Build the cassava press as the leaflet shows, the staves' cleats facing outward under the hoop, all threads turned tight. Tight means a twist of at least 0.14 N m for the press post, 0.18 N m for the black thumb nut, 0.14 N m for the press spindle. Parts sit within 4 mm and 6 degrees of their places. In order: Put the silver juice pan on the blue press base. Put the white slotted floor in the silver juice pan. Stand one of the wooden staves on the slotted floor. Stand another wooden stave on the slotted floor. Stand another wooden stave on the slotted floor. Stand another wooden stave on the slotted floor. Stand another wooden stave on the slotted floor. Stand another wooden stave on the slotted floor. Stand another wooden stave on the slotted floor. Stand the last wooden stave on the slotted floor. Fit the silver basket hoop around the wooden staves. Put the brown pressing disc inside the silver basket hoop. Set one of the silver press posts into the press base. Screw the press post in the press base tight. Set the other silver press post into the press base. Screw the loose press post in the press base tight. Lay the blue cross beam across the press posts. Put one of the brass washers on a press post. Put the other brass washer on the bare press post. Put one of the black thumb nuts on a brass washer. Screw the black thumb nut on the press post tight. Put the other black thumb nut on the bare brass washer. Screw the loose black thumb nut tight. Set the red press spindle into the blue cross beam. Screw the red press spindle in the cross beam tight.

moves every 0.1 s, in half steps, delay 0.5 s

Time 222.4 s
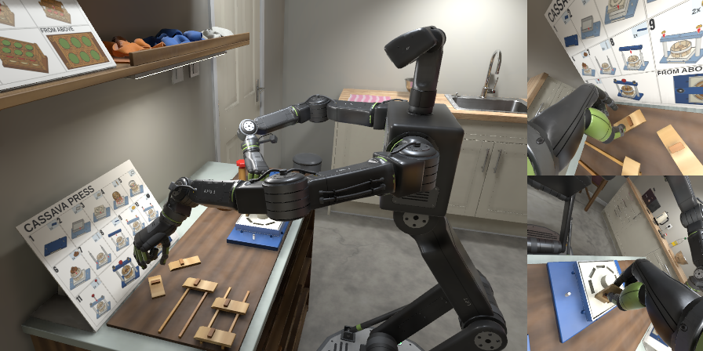C523 R495643546495599486548491413000t515539624i516557626m506545563r490543556l478542551e549582604 L427650457500600500592500539018t515476624i515430625m507457574r490460566l479461559e513583424

R502506496
R504504500504500502500
hold
hold
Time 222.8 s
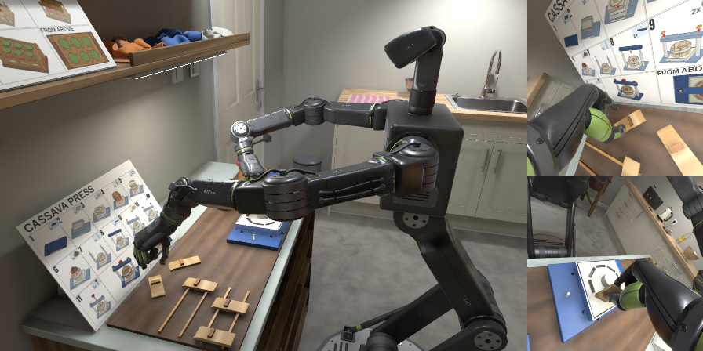C523 R494644546503600491548491413000t515539624i516557626m506545563r490543556l478542551e545583598 L427650457500600500592500539018t515476624i515430625m507457574r490460566l479461559e513583424

hold
Rt502508498i502491497 L503518504497500501500
R504502502500502500500t500502499i500497499 L503540504
Rt500499500i500501500 L503546504
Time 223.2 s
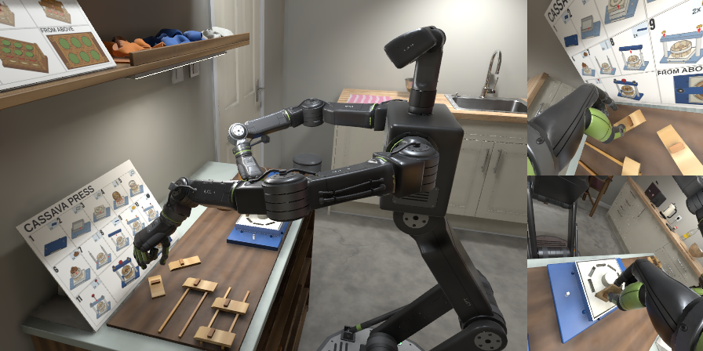C523 R493645545504600495548493412000t515539624i516557626m506545563r490543556l478542551e544583595 L427650457500600500592500539018t515476624i515430625m507457574r490460566l479461559e513583424

Rt500497500i499504500 L504540502
Rt500494500i499505500m500500501 L504532502
R502494501t500497500i500502500m500500502r500499502l500499501 L504524502t500496500i500504500
R503478499t500490500i499507500m500499505l500500503e499486497 L504514502
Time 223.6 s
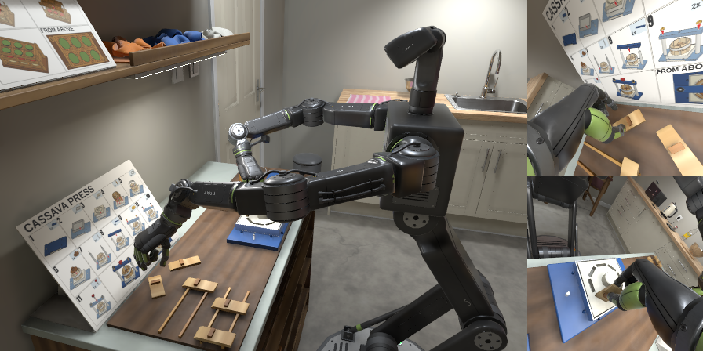C523 R493645545504600495548493412000t515539624i516557626m506545563r490543556l478542551e544583595 L428653458500600499592500539018t515476624i515430625m507457574r490460566l479461559e513584425

R504460500t500493500i499505500m500500504r500498506l501498505e497474496 L503508499t500496500i500504500e497502510
R504450500500498500500m500499507r500499504l501497504 Lt500497500i500504500
R504452502i500501500r500497504l501498504 Lt500497500i500504500
R504472502m500499504r500498504l501499503 Lt500497500i500505500
